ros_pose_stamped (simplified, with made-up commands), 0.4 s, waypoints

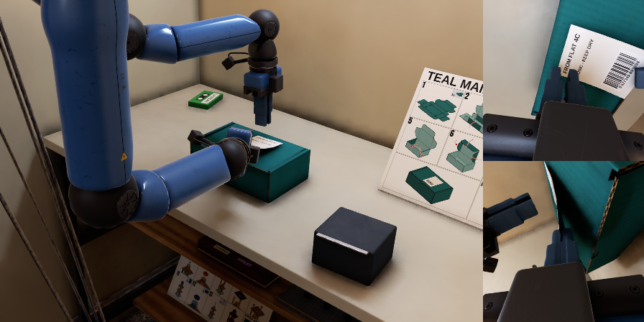R 531 -14 107, 74 59 -31, -32 -10 -94, 0. L 634 27 130, 0 -5 -100, -97 -24 1, 9. Base. Camera -283 -876 680, 61 65 -46, 74 -68 2
right_pose: {position: {x: 0.5314, y: -0.0141, z: 0.1073}, orientation: {x: -0.708, y: 0.396, z: -0.223, w: 0.542}}
right_gripper: {position: 0.0003}
left_pose: {position: {x: 0.6338, y: 0.0270, z: 0.1304}, orientation: {x: 0.786, y: -0.618, z: 0.016, w: 0.018}}
left_gripper: {position: 0.0089}
base: {forward: 0.0000, left: 0.0000, turn_left: 0.000}

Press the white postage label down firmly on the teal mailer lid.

right_pose: {position: {x: 0.5296, y: -0.0136, z: 0.0957}, orientation: {x: -0.712, y: 0.404, z: -0.212, w: 0.534}}
left_pose: {position: {x: 0.6269, y: 0.0057, z: 0.1166}, orientation: {x: 0.746, y: -0.666, z: 0.009, w: -0.011}}
left_gripper: {position: 0.0097}
base: {forward: -0.0002, left: 0.0001, turn_left: 0.000}
